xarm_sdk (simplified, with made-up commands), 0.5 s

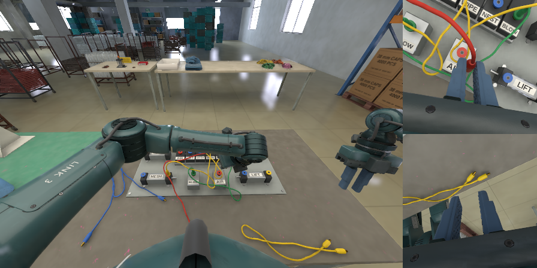R 322 -469 199, -33 11 -94, -30 -95 0, 24. L 449 -114 164, 47 13 -87, 26 -97 0, 11. Base. Head -2 39. Camera 115 -3 585, 78 -2 -63, -3 -100 0
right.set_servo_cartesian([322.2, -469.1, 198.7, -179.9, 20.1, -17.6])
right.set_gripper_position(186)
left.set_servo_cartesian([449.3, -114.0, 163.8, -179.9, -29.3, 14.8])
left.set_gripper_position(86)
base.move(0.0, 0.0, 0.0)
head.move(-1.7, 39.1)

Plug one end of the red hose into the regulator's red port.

left.set_servo_cartesian([455.1, -130.9, 133.8, -179.8, -42.6, 1.4])
left.set_gripper_position(0)
head.move(-1.6, 39.1)
